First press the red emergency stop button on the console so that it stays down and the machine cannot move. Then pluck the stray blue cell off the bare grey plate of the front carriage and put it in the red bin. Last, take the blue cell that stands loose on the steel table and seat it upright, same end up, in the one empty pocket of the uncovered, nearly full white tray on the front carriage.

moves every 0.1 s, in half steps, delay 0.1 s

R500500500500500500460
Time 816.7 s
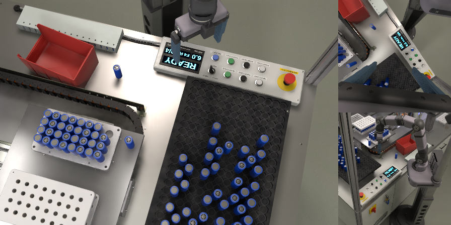C571 R522734382500600499587500549128e519648457

R510504501500500500460
R525512501498498499460
R545522503495494496460
R566532503493492496460
R582540504491492495460
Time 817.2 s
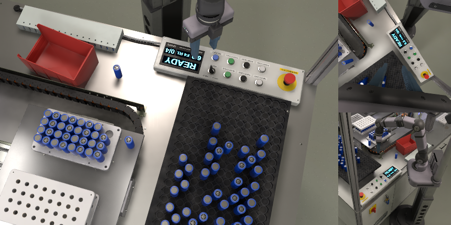C571 R529737383502600497586500551042e520648458

R595546504490492493460
R599550503490490493487
R601550505490490493500
R603550506490490491500
R603550506490490491500
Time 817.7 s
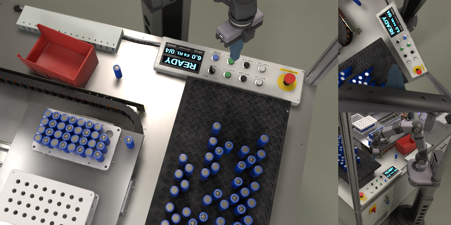C571 R556750384507599488581501558000e526648457

R601548504490490491500
R601548504490488491500
R601550504490488491500
R603550504490490491500
R601550504490490491500
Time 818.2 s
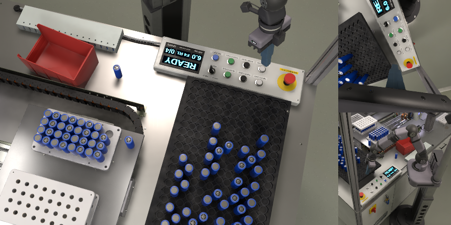C571 R583764385516597481575501566000e536652452

R595554504492490491500
R587562503494492492500
R577568502494494492500
R564570503495496494500
R551570503
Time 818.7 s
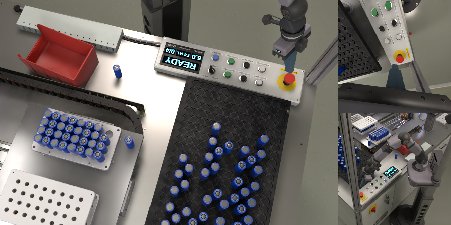C571 R607780386523594477570500571000e550661445

R537560501499498498500
R523544501
R511524499
hold
R500502500
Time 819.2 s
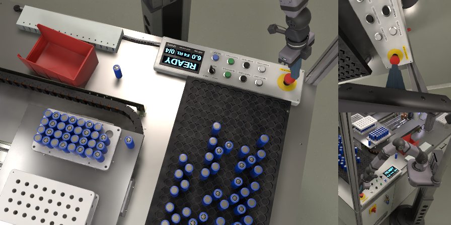C571 R614792387524594476569500572000e559671440

hold
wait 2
R498504499
R497512497
R497524497
R499528498
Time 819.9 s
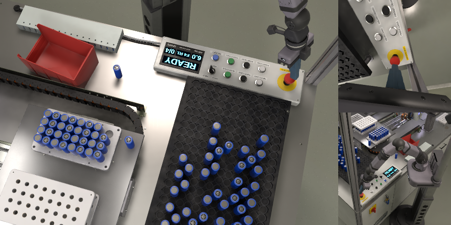C571 R614794387525594476569500572000e559671439

R500524500
R500514500
R500516500
R500518500
R502510499
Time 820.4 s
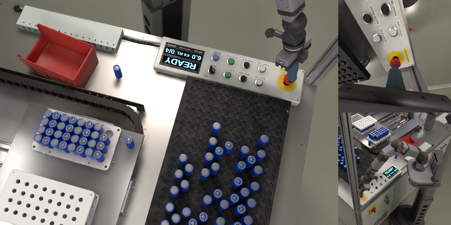C571 R614798386525594476569500572000e561674438

R500502500500500500514
R499500502500500500505
hold
hold
hold
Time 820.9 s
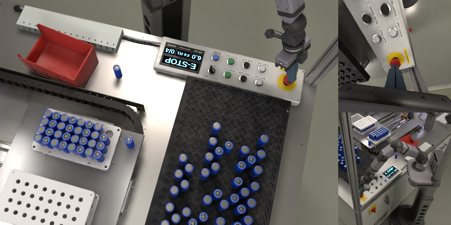C571 R614799386525594476569500572000e561674438

R496484499
R490466499500502500500
R484440497500504500500
R478422497500506500500
R466408494498508499500
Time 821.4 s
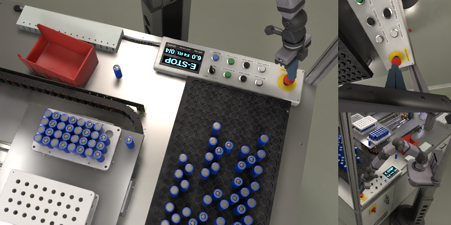C571 R612792386524594476570500571000e558669440

R452404487498510499500
R437412481499514498500
R424424475501518498540
R412442467498520499540
R403458460498522499540
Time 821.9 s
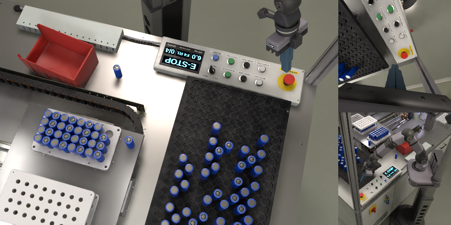C571 R597768382523593472578499563005e543655449

R398476457498524499512
R397488454498524499500
R395496454498524501500
R395500454498524501500
R395500454496524501500
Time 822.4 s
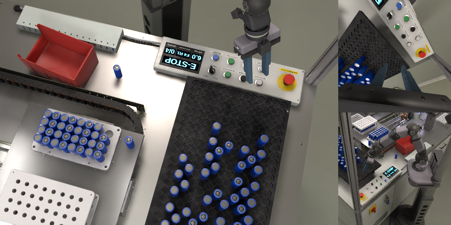C571 R569761371518592466590499544048e531651451

R392500455496526501500
R392500455496526499500
R392502455498526499500
R393502453498524501500
R395502454496524501500
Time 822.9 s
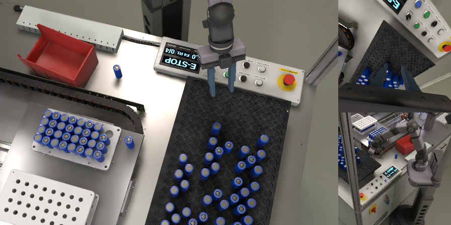C571 R540761359510591460597499522048e523652447

R394500455496526501500
R392500457498526501500
R392500455497524503500
R392502455495524503500
R394502455496526501500
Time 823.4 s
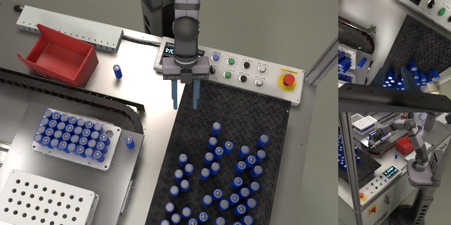C571 R511762346500590457600499500048e516656440

R394500455498526501500
R392502455498524501500
R396506456495522503500
R410518458497518503500
R430530462498514501500
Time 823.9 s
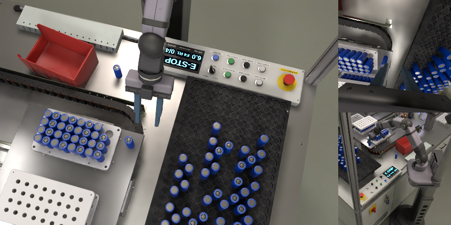C571 R482762334490589455597500477048e506664431

R455532470
R475524478498504501500
R488512490
hold
R502500501500500500500
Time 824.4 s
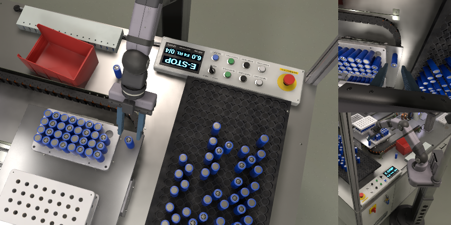C571 R471769327486588455595500470048e501672424

hold
hold
hold
R497512495
R495524490
R494536486
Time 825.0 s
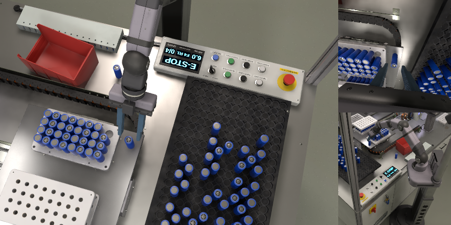C571 R471770326486588455595500470048e501673423

R494542486
R493536488
R495526490
R498512493
hold
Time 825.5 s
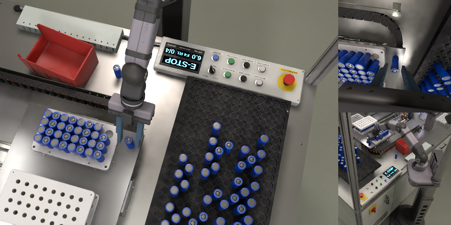C571 R469779323486588455595500470048e499680419

R500500500
R500500500500500500460
R500500500500500500460
R500500500500500500460
R500500500500500500474
hold
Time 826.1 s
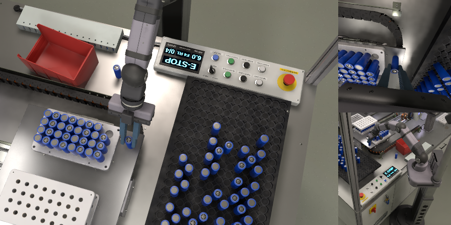C571 R469779323486588455595500470025e499681418

hold
R501484504
R502466509
R502442515
R496426526500502500500
R475428547500508500500
R455442566500512500500
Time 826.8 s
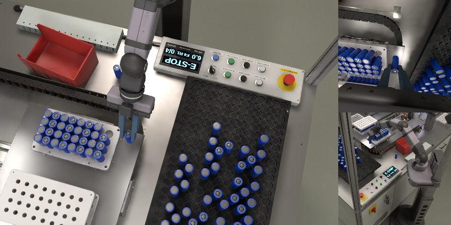C571 R469768326486588455595500470025e500673424

R437468577502516501500
R428490580502518501500
R425502582500520500500
R424504584500520500500
R424502586502522501500
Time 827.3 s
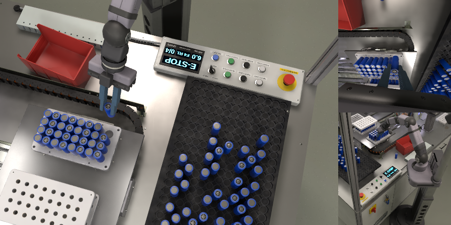C571 R453761347479588457590500456025e497662437

R423502583502522501500
R423504583502522501500
R424504584500524500500
R424502584500524500500
R424502584502524501500
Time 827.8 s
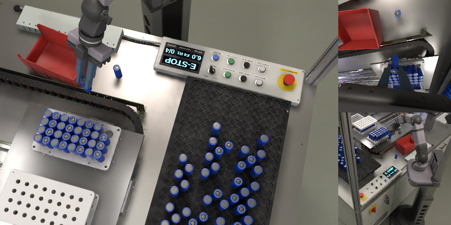C571 R432762370471588463579500438025e492658446

R424504584502524501500
R424504584502524501500
R424508584500524500500
R429520581500522500500
R440544567501518502500
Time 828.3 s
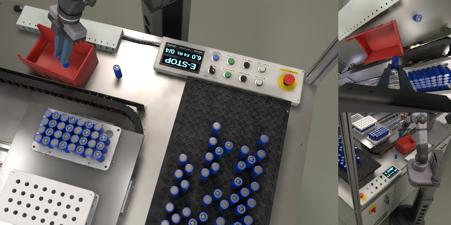C571 R411763392464588470563499422025e485658453

R455568551501514502500
R474586530500508500500
R490594512500504500500
R499598504
R502596501
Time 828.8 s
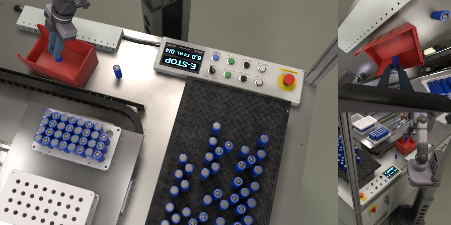C571 R400782404461589475554500416025e474666451

R502582501
R502564501
R502546501
R500530500
R500514500
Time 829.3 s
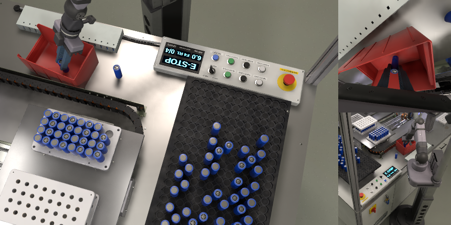C571 R401802404461588475554500416025e466678446

hold
R502500501
hold
R500500500500500500519
R500500500
hold
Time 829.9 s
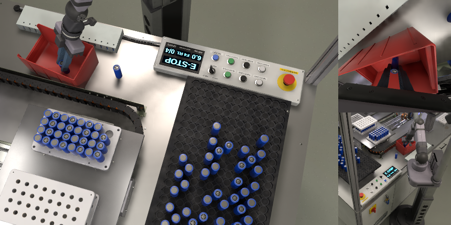C571 R401804404460588475554500416027e465679445

hold
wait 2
R502486501
R505470504
R508448507
R514432508
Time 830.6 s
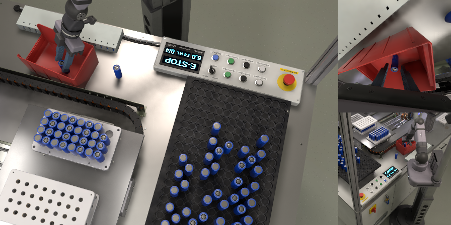C571 R401801404460588475554500416044e467677446

R522418509
R533412508500498500500
R553422506500494500500
R575442502500490500500
R593468497500488500500
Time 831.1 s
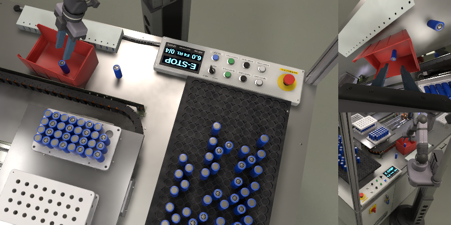C571 R409780407461588474556500417044e480661453

R601486491500486500500
R603496490500482500500
R603500490500480500500
R604508488500480500500
R600518487498480499500
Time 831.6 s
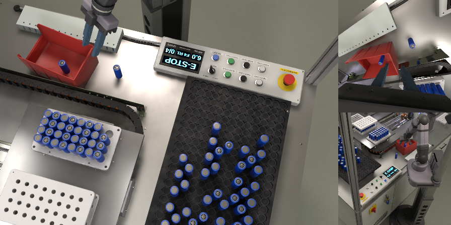C571 R436776405464588468567500426044e494652458

R585540488498482501500
R564560490498486501500
R537570495498492501500
R516568496498496501500
R504552499
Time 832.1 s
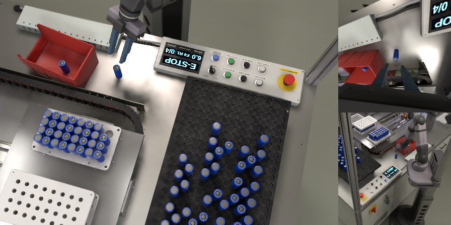C571 R455788403467586462577501436044e495655450

R502534501
R500516500498500499500
hold
hold
hold
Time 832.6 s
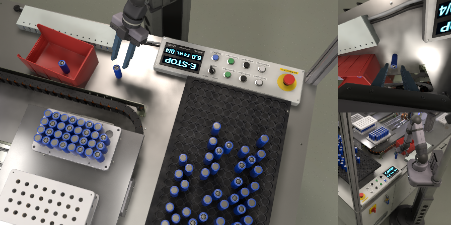C571 R456796403468586460577500437044e489661443

hold
R494510498
R491520495
R490528493
R490530491
R492528491
